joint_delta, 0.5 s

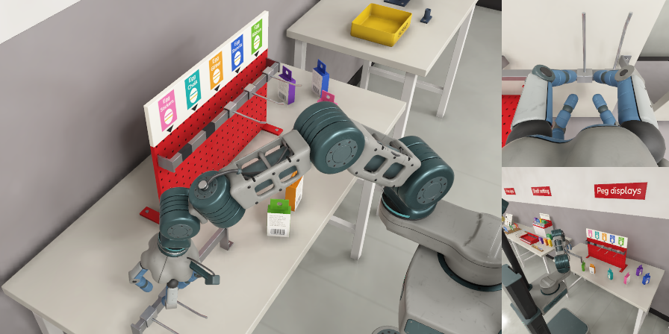R joints 3 -56 45 73 20 51 -7, 601 354 114, 26 -1 -97, 70 69 18, 48, tips 0 -34 157, 33 0 157, 0 33 157, -34 0 158. Torso joints 579. Base. Camera 95 866 1073, 37 -64 -67, -87 -50 0

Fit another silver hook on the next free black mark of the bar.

R510495532515474453521499t500500499i500500500m500500500r500500499
